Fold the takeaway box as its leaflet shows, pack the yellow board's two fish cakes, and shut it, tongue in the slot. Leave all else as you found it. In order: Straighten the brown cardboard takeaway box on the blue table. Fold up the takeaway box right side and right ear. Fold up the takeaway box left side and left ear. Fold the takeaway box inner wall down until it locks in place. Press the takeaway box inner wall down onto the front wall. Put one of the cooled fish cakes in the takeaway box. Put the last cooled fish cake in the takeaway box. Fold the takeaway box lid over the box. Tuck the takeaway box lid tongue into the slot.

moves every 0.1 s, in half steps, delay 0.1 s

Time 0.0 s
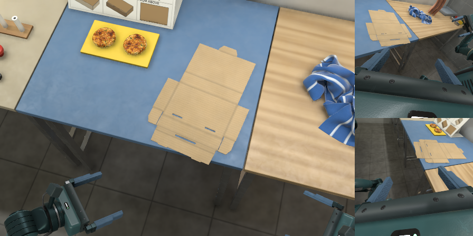C566 R563747298427545552541468585110e615794249 L445737307578542545554489417110e376782264

hold
R500498500 L500498500
R500490500e500490500 L500490500e500490500
R500478500e500480500 L500480500e500480500
R500470500e498470499 L500470500e501470498
R500462500e498462499 L500462500e500462500
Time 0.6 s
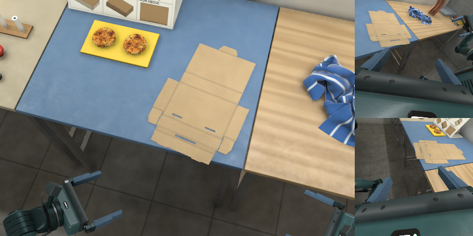C566 R563743298427545552541468585110e616789249 L445734307578542545554489417110e376777264

R500454500e502454501 L500454500e499454502
R500448500e508448502 L500448500e497448505
R500452500e506452501 L500452500e498452504
R500460500e500460500 L500460500e500460500
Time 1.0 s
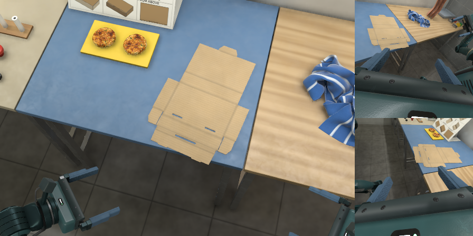C566 R563732298427545552541468585110e617778249 L445722307578543545554489417110e375767265

R500460500e497462501 L500460500e500460500
R500460500e500462500 L500460500e500460500
R500462500e500462500 L500462500e500462500
R500462500e500460500 L500460500e500460500
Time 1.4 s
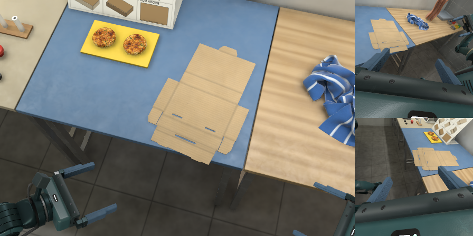C566 R563723298427545552541468585110e617769249 L445713307578542545554489417110e375758265

R500462500e498462499 L500462500e500462500
R500460500e500460500 L500460500e500460500
R500462500e500462500 L500462500e500462500
R500464500e498464499 L500464500e501464498
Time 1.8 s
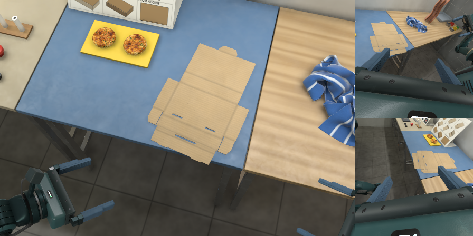C566 R563715298427545552541468585110e617760249 L445706307578542545554489417110e375749265

R500462500e498462499 L500462500e501462498
R500458500e500458500 L500458500e500458500
R500458500e500458500 L500458500e500458500
R500458500e500460500 L500458500e500458500
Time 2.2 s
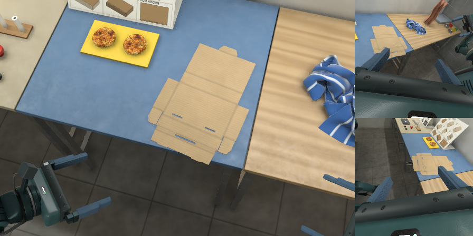C566 R563705298427545552541468585110e617751249 L445695307578542545554489417110e375740265

R500460500e500462500 L500460500e500460500
R500460500e500460500 L500460500e500460500
R500460500e500460500 L500460500e500460500
R500462500e498464499 L500462500e501462498
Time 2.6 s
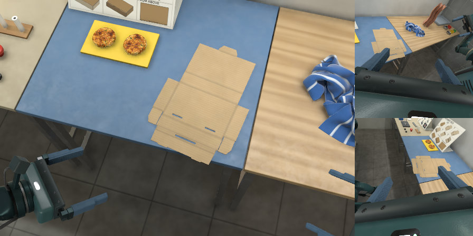C566 R563697298427545552541468585110e617742249 L445688307578542545554489417110e375731265

R500468500e494470499 L500468500e502468496
R500478500e492480498 L500478500e503478495
R500488500e496488498 L500488500e502488496
hold
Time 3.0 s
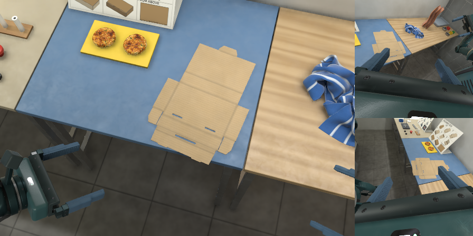C566 R563691298427545552541468585110e615737249 L445681307578542545554489417110e376726264

hold
hold
B502503496
B506509488
B512516478
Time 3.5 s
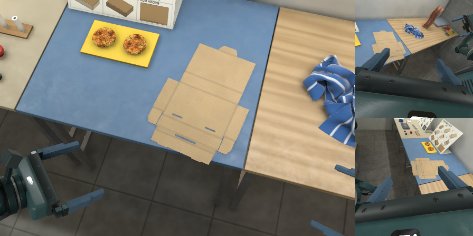C566 R564691297428544553542468585110e614737248 L446681308579542545554489416110e375726267

B517523470
B520527464
B522530460
B523532457
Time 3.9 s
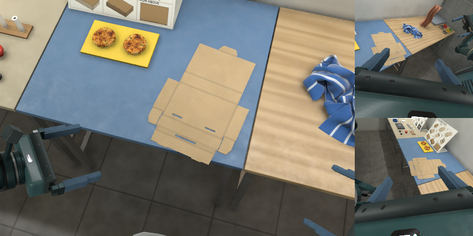C566 R560691298433545560550468580110e605737243 L444681320583542537545489412110e369726288

B523531457
B522530459
B520527464
B516522470
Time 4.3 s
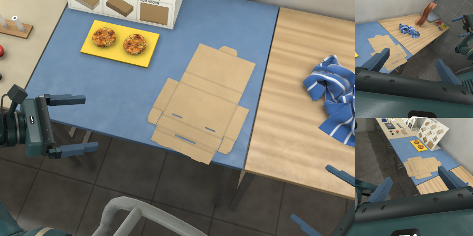C566 R556691299441545568560468573110e594737239 L443681336587542526533489406110e365726313

B512516477
B507510486
hold
hold
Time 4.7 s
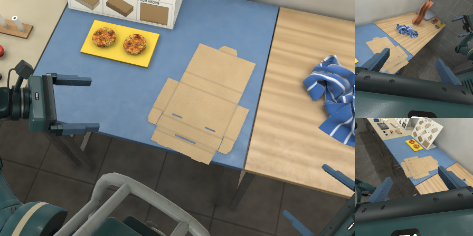C566 R554691300446545571565468569110e589737238 L444681344588542520528488405110e365726322

hold
hold
hold
R502510514496504505490 L502512514499498502490
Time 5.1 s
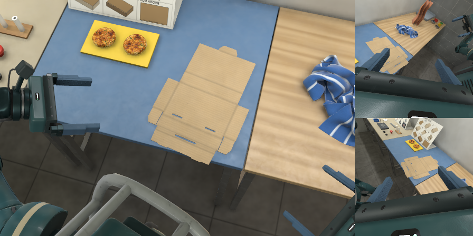C566 R554691300446545571564468569110e590737238 L444681343588542521528489405110e365726322

R507524532488510510500 L506524528496494505500
R510546556479516516500 L511546550492488507500
R509566578472522520500 L515570570490484511500
R502582586468526520500 L518586573490482515500
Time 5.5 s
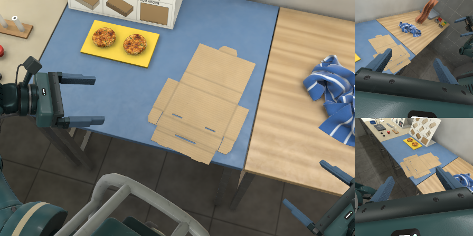C566 R556698309448548570573483566100e589738236 L446689351585547524535486407100e365728321

R494590584467526517500 L518592569489482517500
R484594579469524514500 L517598562490482520500e513520497
R473596574468524511500e508490524 L516606554491482522500e516522499
R462596568470524507500e505498540 L515610547491484522500
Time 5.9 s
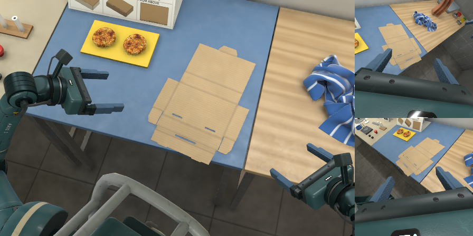C566 R552721329455561565586510550100e590736238 L450713367572562531550485415100e367732320

R453596564471522504500e495510555 L514612540490486524500
R443594557474520498500e481524566 L513614529491488527500
R436590549478518496500e467536573 L510614520493488528500
R428586543481518493500 L510612512495490529500
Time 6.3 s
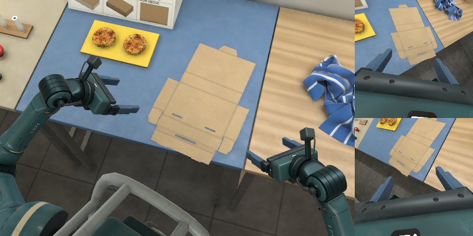C566 R540743342464573558592519534100e586741252 L452739374554577533560491421100e371737320

R419582538486516488500 L509604504495492529500
R411574532489514486500 L506578501496494522500
R405566527493512483500 L504546497499498515500
R399556520500510482500 L501522498
